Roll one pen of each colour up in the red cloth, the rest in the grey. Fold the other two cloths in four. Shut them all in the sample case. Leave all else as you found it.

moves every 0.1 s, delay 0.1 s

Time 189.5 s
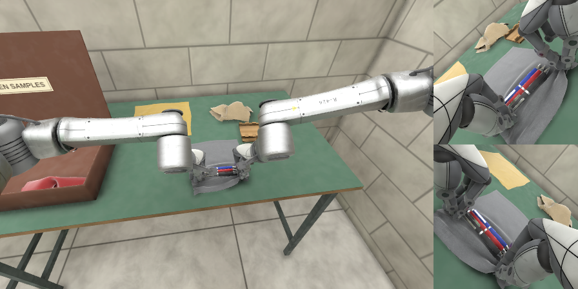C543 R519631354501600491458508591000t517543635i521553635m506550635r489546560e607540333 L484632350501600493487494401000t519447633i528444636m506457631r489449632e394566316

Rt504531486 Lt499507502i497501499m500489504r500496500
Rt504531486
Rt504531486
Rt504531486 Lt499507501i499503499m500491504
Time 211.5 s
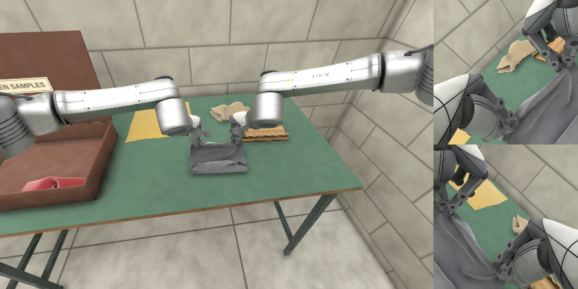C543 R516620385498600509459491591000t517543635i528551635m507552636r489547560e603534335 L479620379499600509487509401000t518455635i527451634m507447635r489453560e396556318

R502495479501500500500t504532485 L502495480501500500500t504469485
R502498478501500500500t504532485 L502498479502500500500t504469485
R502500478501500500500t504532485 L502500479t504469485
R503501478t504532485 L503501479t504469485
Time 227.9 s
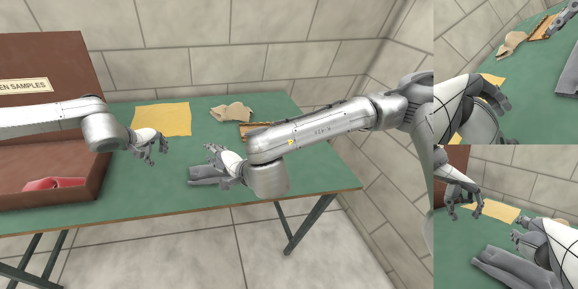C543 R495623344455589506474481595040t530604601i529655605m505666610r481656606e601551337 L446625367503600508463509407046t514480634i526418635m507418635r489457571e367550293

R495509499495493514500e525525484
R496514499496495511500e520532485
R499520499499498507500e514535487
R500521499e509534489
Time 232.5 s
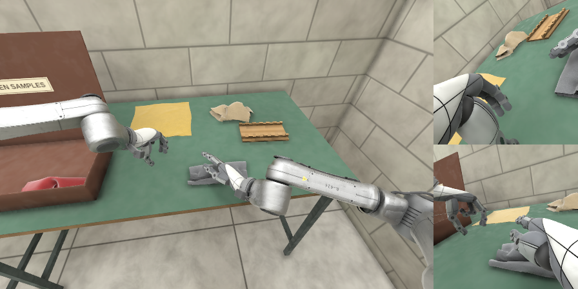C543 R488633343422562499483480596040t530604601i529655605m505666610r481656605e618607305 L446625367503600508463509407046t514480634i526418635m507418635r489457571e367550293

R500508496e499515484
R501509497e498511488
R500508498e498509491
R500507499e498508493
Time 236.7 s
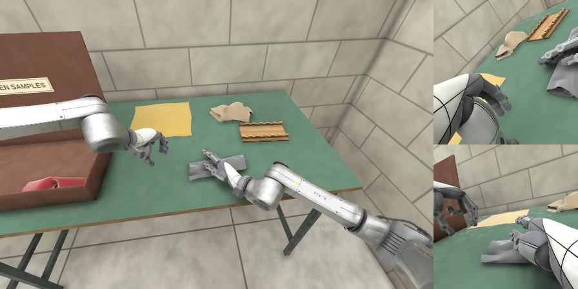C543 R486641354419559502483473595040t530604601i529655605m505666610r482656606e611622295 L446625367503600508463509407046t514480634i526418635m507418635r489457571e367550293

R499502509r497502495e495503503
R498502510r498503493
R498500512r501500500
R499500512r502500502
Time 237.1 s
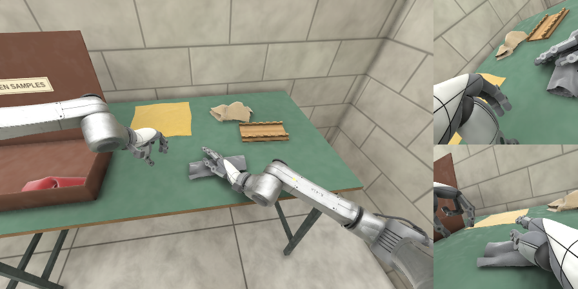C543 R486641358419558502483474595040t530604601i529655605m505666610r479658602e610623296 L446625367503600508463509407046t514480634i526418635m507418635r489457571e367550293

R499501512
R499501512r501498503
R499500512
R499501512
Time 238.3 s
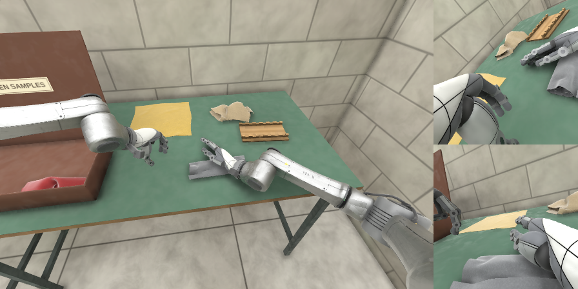C543 R484641371419558501483474595040t530604601i529655605m505666610r481656605e607616307 L446625367503600508463509407046t514480634i526418635m507418635r489457571e367550293

R499488490
R499486483
R499487477
R499491473
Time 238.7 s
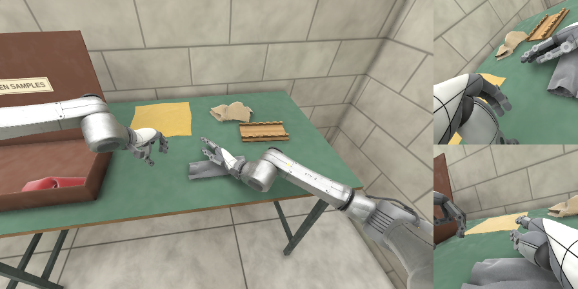C543 R484637367419558502484474595040t530604601i529655605m505666610r481656605e607618305 L446625367503600508463509407046t514480634i526418635m507418635r489457571e367550293

R498493471
R498495471
R499497471
R499499470
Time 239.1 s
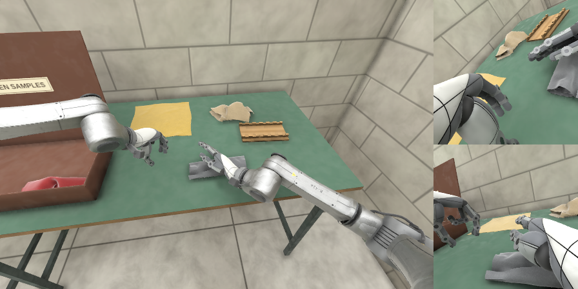C543 R483634355419558502484474595040t530604601i529655605m505666610r481656605e608623297 L446625367503600508463509407046t514480634i526418635m507418635r489457571e367550293

R499502470
R499507476e496516475
R500511483e494517474
R500512489e494513479
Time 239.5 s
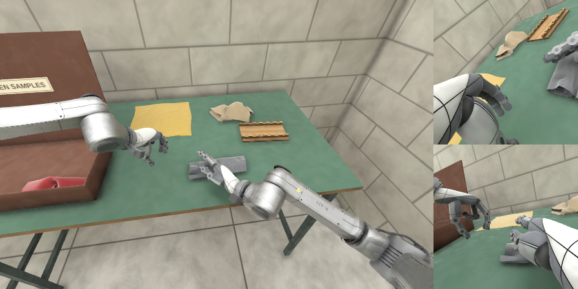C543 R483635344419558502484474595040t530604601i529655605m505666610r481656605e608629287 L446625367503600508463509407046t514480634i526418635m507418635r489457571e367550293

R501510493e496508486
R500506497
hold
R500501499
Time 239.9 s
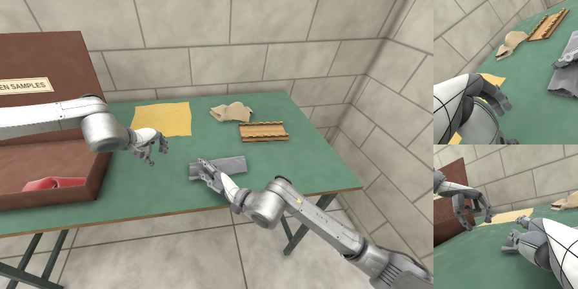C543 R484638341419558502484474595040t530604601i529655605m505666610r481656605e607634280 L446625367503600508463509407046t514480634i526418635m507418635r489457571e367550293

Rr499500500
hold
R500501500
R500502500r499500501
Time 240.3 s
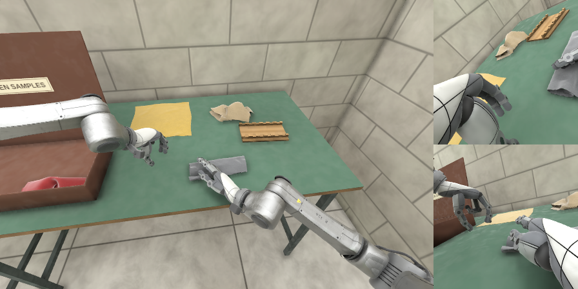C543 R484638341419558502484474595040t530604601i529655605m505666610r481657605e607634280 L446625367503600508463509407046t514480634i526418635m507418635r489457571e367550293

R500502502
R500502505r499499502
R499501508r498500500
R499501510
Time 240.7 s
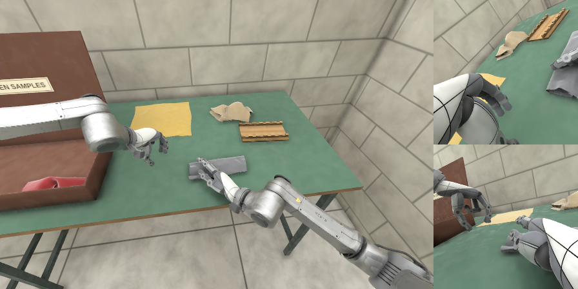C543 R483639342419558502484474595040t530604601i529655605m505666610r482658604e606633281 L446625367503600508463509407046t514480634i526418635m507418635r489457571e367550293

R499502512
R499502512r499500499
R499502512
R499502512
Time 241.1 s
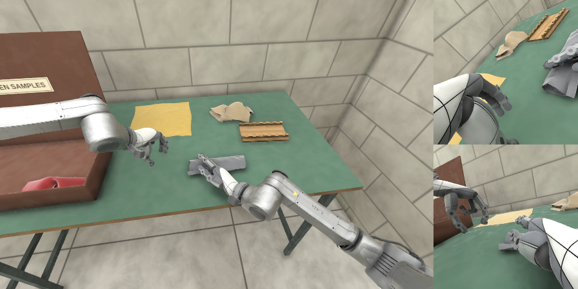C543 R483639347419558502483474595040t530604601i529655605m505666610r481658604e606632286 L446625367503600508463509407046t514480634i526418635m507418635r489457571e367550293

R498503512r497500498
R498504512r496500498
R498503512r495500497
R499504513r494501496
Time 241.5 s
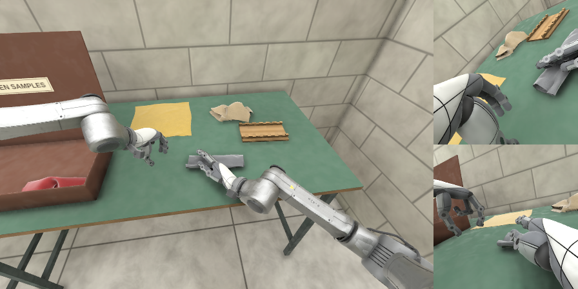C543 R482639353419558502484473595040t530604601i529655605m505666610r484656606e605630290 L446625367503600508463509407046t514480634i526418635m507418635r489457571e367550293

R499504512r494502494
R498503512r496501497
R498502512r498498501
R498501512r500498502
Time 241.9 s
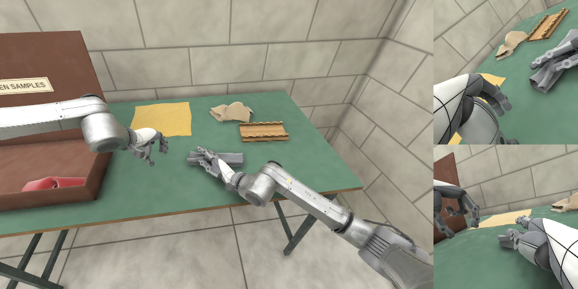C543 R481641358419558502483474595040t530604601i529655605m505666610r478659600e604628295 L446625367503600508463509407046t514480634i526418635m507418635r489457571e367550293

R499501511r502498504
R499501508r503499504
R500501504r503499503
hold
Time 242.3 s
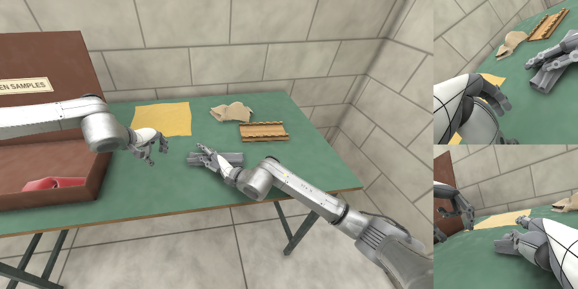C543 R480641363419558501483474595040t530604601i529655605m505666610r479656604e603626299 L446625367503600508463509407046t514480634i526418635m507418635r489457571e367550293

Rr501500501
R500501499
hold
hold
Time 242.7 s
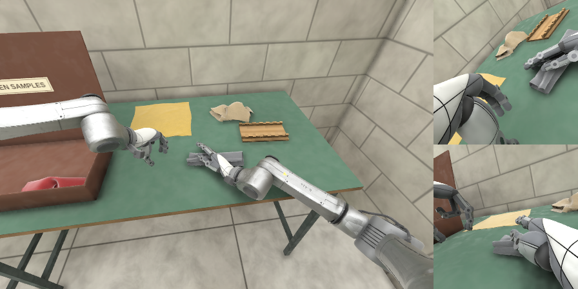C543 R480641363419558502484474595040t530604601i529655605m505666610r481657605e603625299 L446625367503600508463509407046t514480634i526418635m507418635r489457571e367550293

hold
Rr499500500
hold
Li500499500m500501500
Lt499507502i498491502m499509496
Rr499499501 Lt497518502i495481502m498524478
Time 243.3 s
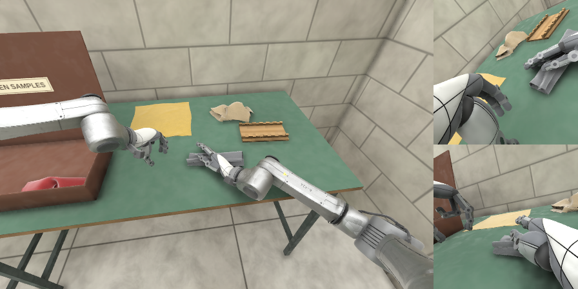C543 R480641363419558502484474595040t530604601i529655605m505666610r481657605e603625299 L446625367503600508463509407046t514480634i526418635m507419635r489457571e367550293

Lt496525499i493476499m499532458
Lt497521498i494480497m501522453
Lt498513497i495489497m501509473
Lm501502490
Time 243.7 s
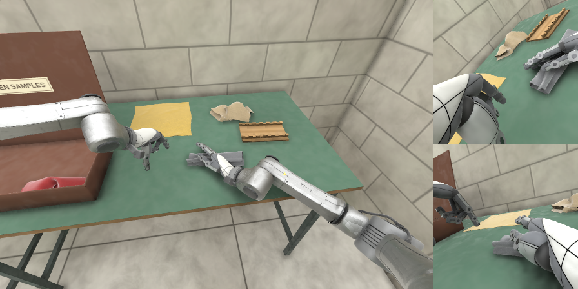C543 R480641363419558502483474595040t530604601i529655605m505666610r481656605e603625299 L446625367503600508463509407066t510504634i519392636m506452594r489457571e367550293

Lm501500496
Lt500501500
hold
R500496499 Lt501493501i500503501
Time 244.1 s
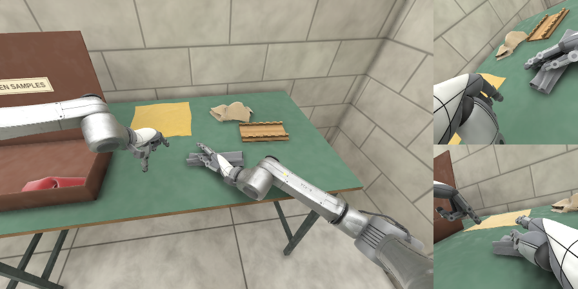C543 R480641363419558502483474595040t530604601i529655605m505666610r481656605e603625299 L446625367503600508463509407074t509510633i516388634m507453581r489457571e367550293

R500487499 Lt502489501i500507501
R502479499501500498500 Lt502488501i500509501
R507475500503501494500 Lt502489500i500510500
R512478500505501490500r500500499 Lt502490497i500510500
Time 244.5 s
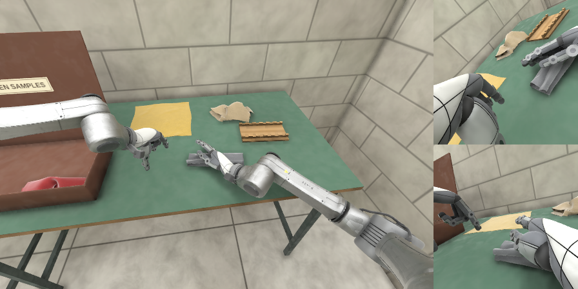C543 R481636363419559502483474595040t530604601i529655605m505666610r480656606e603625300 L446625367503600508463509407060t510500634i516395636m507453581r489457571e367550293

R517484500506501486500 Lt502489493i500510497
R519488500507500484500 L504500500500499500500t501494495i500510493
R519489500508500483500 L510500501499497500500t501496495i500505496
R519490500507501483500 L517498502499496500500i500504495
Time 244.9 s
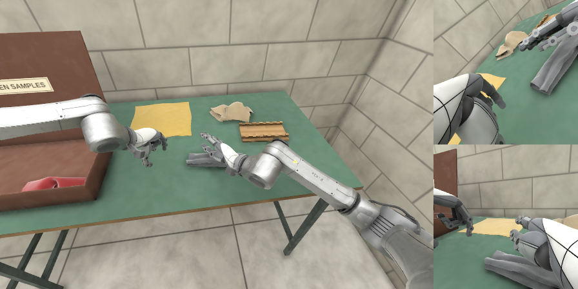C543 R488629364432572509479469593040t530604601i529655605m505666610r480656605e607619304 L446625367503600508464509407039t513487629i516410632m507453581r489457571e367550293

R519490500507501483500 L522497504499495500500t500496499i500503500m500500499
R519490500507501483500 L525497504499494501500t500500499i500500499
R518490500508500483500 L525497504499493501500t500500501i500501500
R518491499508500483500 L525497505499493501500t500496501i501505499m500500498r500500498
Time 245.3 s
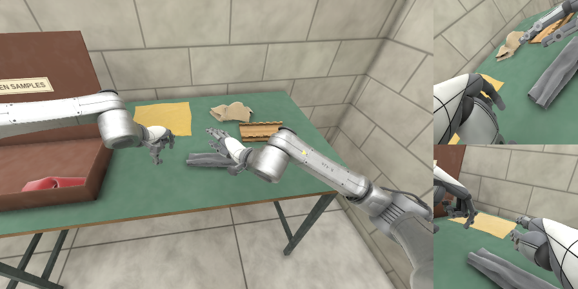C543 R496625365451585519473464589040t530604601i529655605m505666610r480656605e611611309 L455624369502600506471507405035t514484627i516413629m507453580r489457571e373551300

R518491499507501483500e504483511 L525496505499493500500t500501500i500500499m499500500r500499500
R518491500507501483500e503484511 L526497505499493500500t500498500i500501500
R518491500507501483500 L526498504499494501500t499503499i499497499m500500501r500500501
R518491499507501483500 L525499504499494501500
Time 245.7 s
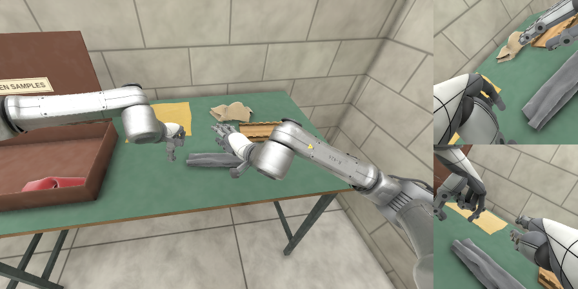C543 R505622366473591530464461585040t530604601i529655605m505666610r480656605e613604313 L465623372501600504481505402034t514484627i517415628m506453579r489456571e383552309

R518491499507501483500 L525501503499494501500
R519492501506501484500 L525503502499495500500
R521493504503501486500 L526505502500496500500
R525496508497501491500 L526507502500496500500
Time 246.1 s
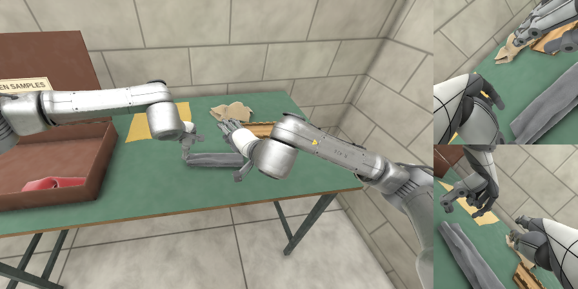C543 R514618367495591540457462582040t530604601i529655605m505666610r480656605e614596317 L476623374500600502489502401036t513485626i516413627m507453580r489456571e393553316

R530498514490502497500e517480495 L525508501499496500500
R533499519485502501500 L524508501499496500500
R533499520483502503500 L524508501500496500500
R531499519485503504500 L523508501500496500500
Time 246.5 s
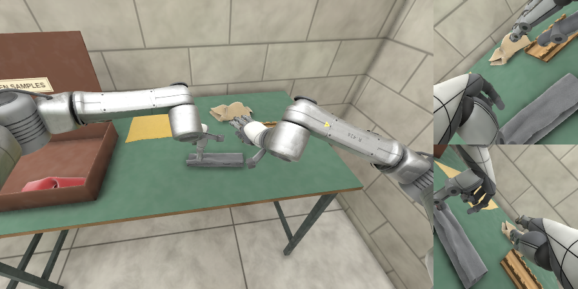C543 R526617373503596529456475586040t530604601i529655605m505666610r480656605e621587316 L487626375500600501495501400036t513485626i516413627m507453580r489457571e404556322

R527499516487503503500 L520506500499497500500
R522500513490502502500 L516505500499497500500
R515500509492501502500 L511504500500498500500
R509500505495501501500 L507502500
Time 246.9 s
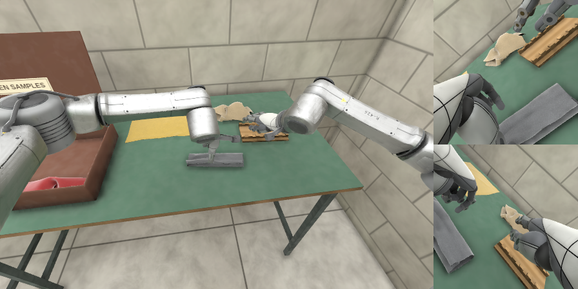C543 R537617379500600510459491591040t530604601i529655605m505666610r480656605e626580314 L495629376500600500500500400036t513485626i516413627m507453580r489457571e413559325

R504500502
hold
hold
hold
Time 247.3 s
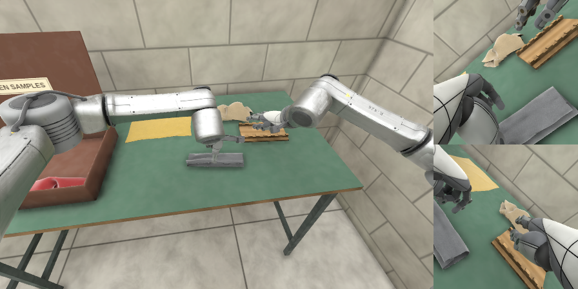C543 R540617381499600505460495591040t530604601i529655605m505666610r480656605e626579314 L497629376500600500501500400036t513485626i516413627m507453580r489457571e415559326

L499501499
hold
R498500498
L499501499
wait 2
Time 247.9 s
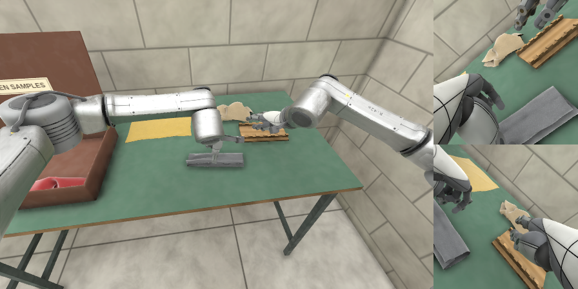C543 R540617381499600505460495592040t530604601i529655605m505666610r480656605e626579314 L497629376500600500501500400036t513485626i516413627m507453580r489457571e415559325

hold
L500502499t499503503i500497503
L501505499t499503504i500496505
L501509499
L501511499
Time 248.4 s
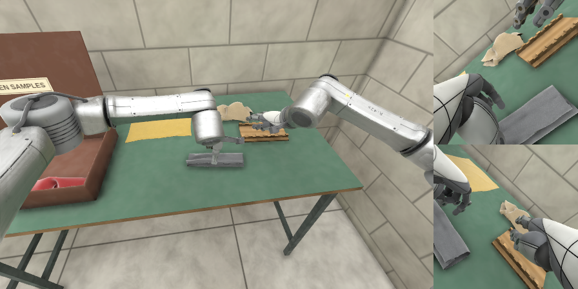C543 R540617381499600505460495591040t530604601i529655605m505666610r480656605e626579314 L497631376500600500501500400041t513488630i516409631m507453580r489457571e416560326

L500513498
L500513498t500501500
L499511499e501511499
L499509500
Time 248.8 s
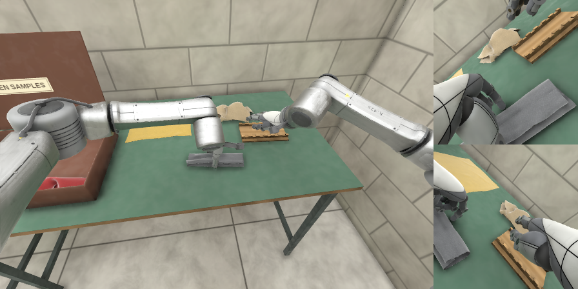C543 R540617381499600505460495591040t530604601i529655605m505666610r480656605e626579314 L497636376500600500501500400041t512489630i516409632m507453580r489457571e416563325

L499507499
L499506499
hold
Li501499500
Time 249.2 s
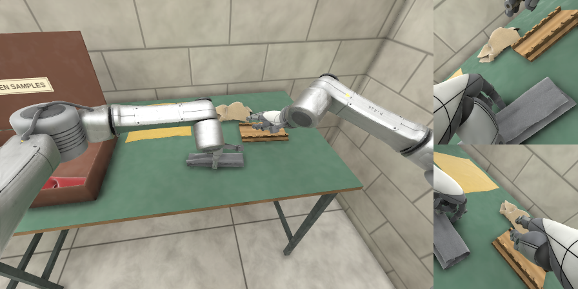C543 R540616381499600505460495591040t530604601i529655605m505666610r480656605e626579315 L497637377500600501501501400042t512489630i516410632m507453580r489457571e416565326

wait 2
Lt500499498i500501498
Lt501495495i500505495
Lt502492492i500508492
L500504499t502490494i501511494
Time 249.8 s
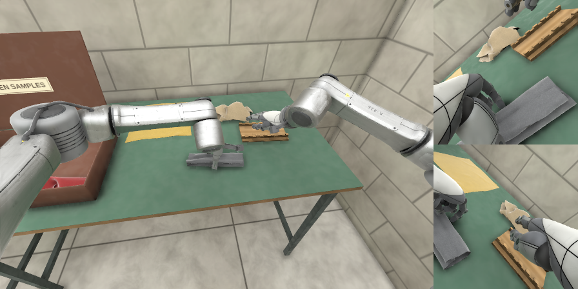C543 R540616381499600505460495591040t530604601i529655605m505666610r480656605e626579315 L497637376500600500501500400040t513488628i516410629m507453580r489457571e416565325

Lt502490497i501510497
Lt501492499i500504499
Li501504500
L499500499t501496500i501504500
